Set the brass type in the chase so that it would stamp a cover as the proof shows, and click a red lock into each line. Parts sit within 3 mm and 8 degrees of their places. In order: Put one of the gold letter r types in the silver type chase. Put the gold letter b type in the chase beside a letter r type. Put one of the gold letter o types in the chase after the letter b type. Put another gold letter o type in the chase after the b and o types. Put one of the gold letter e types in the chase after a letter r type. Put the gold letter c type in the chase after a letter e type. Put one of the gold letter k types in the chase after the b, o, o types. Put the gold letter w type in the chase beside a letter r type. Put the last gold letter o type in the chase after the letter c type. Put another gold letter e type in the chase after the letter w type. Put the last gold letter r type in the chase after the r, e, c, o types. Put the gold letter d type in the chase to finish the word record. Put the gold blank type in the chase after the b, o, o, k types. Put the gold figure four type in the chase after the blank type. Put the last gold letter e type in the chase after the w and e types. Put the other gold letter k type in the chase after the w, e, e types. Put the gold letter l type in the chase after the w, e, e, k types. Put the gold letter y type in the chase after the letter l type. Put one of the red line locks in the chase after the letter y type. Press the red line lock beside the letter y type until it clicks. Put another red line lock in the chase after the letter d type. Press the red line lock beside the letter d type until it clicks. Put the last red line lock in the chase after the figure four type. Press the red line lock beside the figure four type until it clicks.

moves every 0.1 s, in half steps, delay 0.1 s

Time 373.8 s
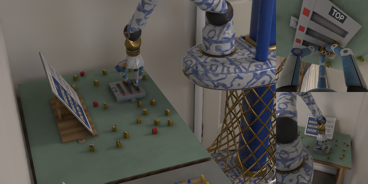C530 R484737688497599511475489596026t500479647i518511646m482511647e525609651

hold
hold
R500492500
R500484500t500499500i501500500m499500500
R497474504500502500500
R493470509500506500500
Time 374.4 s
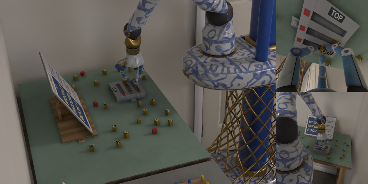C530 R484735688497599511475489596029t500477647i519511646m480511647e526608651

R476474529498520502500
R454484550496534501500
R433494573493550503500
R418498591492564503500
R411502598492570503500
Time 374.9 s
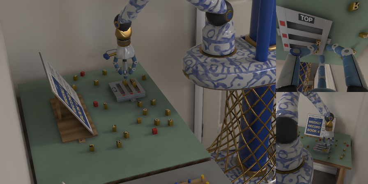C530 R471730702499600507511493599030t500477647i520511646m480511647e517613657

R410504600492570503500e423572557
R416514593493564503500
R425520584493558503500
R444522563495544503500
R464516541497530504500
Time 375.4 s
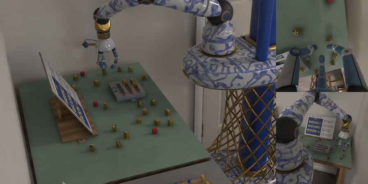C530 R451733722501600501558498581030t500477647i520511646m480511647e502629670

R481510519500514502500
R491504509500506502500
hold
hold
hold
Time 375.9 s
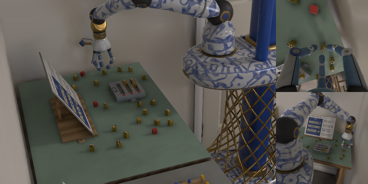C530 R447735726500600500566500575030t500477647i520511646m480511647e498634676

hold
R500500500
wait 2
R500508498
R499516496500498500500
R499524496
R499526496500498500500t500503500i498499500m503499500
R500520498t500508500i493496500m507496500
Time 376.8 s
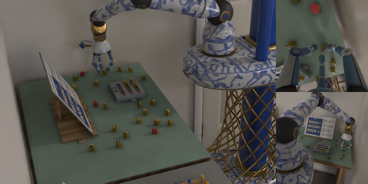C530 R447738726501600500566500575030t500477647i520511646m480511647e498636676

R500510500t500502500i499500500m502499500
R500504500t500505498i494497497m506497497
Rt500504500i497499500m503498500
Rm503498501
Rt500503501i502502501m498501501
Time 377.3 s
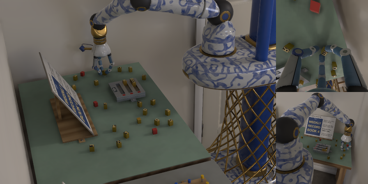C530 R447741725500600500565500576018t500484646i515509645m485508646e497638677

Rt500500499i498499499m503499498
R500498500t500503498i494497497m507497496
R500484500t500504497i492495496m509496495
R502468500t500503499i493497497m507497497
R502448498500498500500t500500499i494498498m505499498
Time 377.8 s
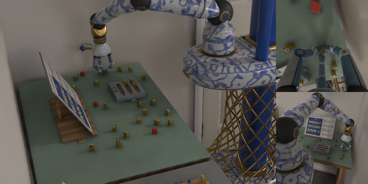C530 R447740725500600500565500576013t500488645i515507646m486506645e498637676

R505438493500492500500t500499500i495500498e516466484
R520448475501480496500t500498500
R533468452501464492500t500499501m504500499
R547486428502448488500t500499501i496500499
R557496413502434486500
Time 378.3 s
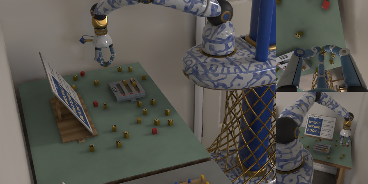C530 R451728720502600501553498585013t500488644i515507646m486506645e503628671

R565500404500428484500
R565504404499428482500
R562510410497432481500e538482447
R554514419496440483500
R541514441496456487500
